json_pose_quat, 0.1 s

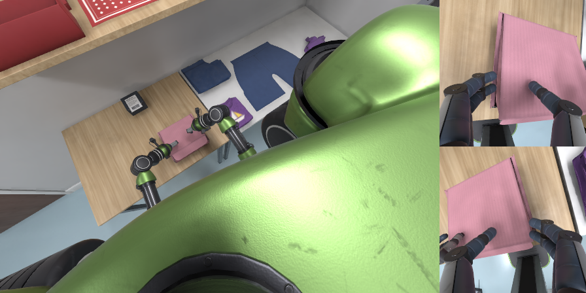R 430 -122 956, 29 11 -95, -21 -96 -18, 54, tips 0 -36 146, 12 35 147, -12 35 147. L 442 59 918, 39 -23 -89, 0 -97 25, 53, tips 0 35 145, 12 -35 147, -12 -35 147. Base. Camera 75 -29 1709, 26 -18 -95, -56 -83 0
{"right": {"position": [0.430, -0.122, 0.956], "rotation": [0.074, -0.980, 0.120, -0.139], "gripper": 0.054, "thumb": [0.000, -0.036, 0.146], "index": [0.012, 0.035, 0.147], "middle": [-0.012, 0.035, 0.147]}, "left": {"position": [0.442, 0.059, 0.918], "rotation": [0.121, 0.972, 0.025, 0.198], "gripper": 0.053, "thumb": [0.000, 0.035, 0.145], "index": [0.012, -0.035, 0.147], "middle": [-0.012, -0.035, 0.147]}, "base": [0.000, 0.000, 0.000]}

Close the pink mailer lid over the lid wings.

{"right": {"position": [0.422, -0.116, 0.962], "rotation": [0.062, -0.977, 0.168, -0.115], "thumb": [0.000, -0.037, 0.146]}, "left": {"position": [0.442, 0.059, 0.917], "rotation": [0.121, 0.973, 0.025, 0.198], "gripper": 0.054}}
